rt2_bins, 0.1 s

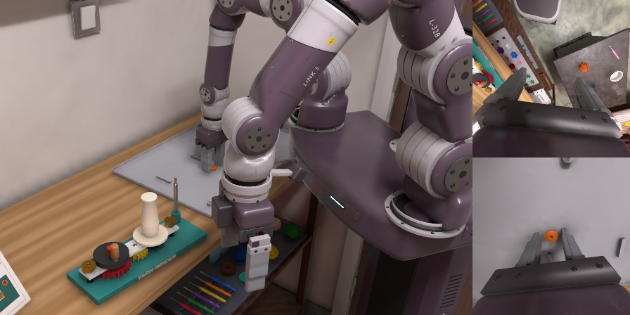R 205 -471 19, 0 0 -100, 87 50 0, 41. L 378 168 233, 0 0 -100, 0 100 0, 94. Base. Camera 623 717 743, -33 -81 -48, -93 36 5

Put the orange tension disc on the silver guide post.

0 128 128 128 128 128 128 143 128 128 128 128 128 128 0 128 128 128
